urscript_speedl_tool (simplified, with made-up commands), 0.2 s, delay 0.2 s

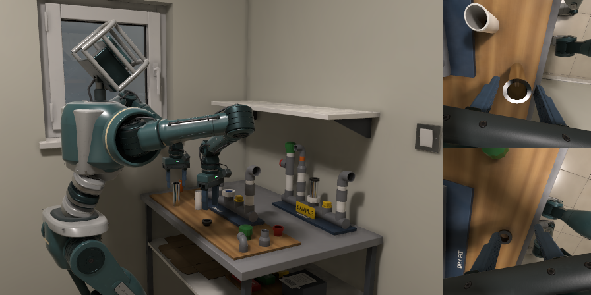R -37 457 1460, 0 100 0, -53 0 -85, 55. L -194 461 1763, 0 100 0, -92 0 -40, 57. Base. Camera 568, 0 17 99, 100 -1 0

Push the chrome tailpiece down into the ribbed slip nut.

right: speedl(in_tool([0.000, 0.000, 0.000, 0.00, 0.00, 0.00]), a=5)
right: rq_move(127)
left: speedl(in_tool([0.001, -0.001, 0.002, -0.01, -0.04, 0.00]), a=5)
left: rq_move(215)
set_base([0.000, 0.000, 0.00])
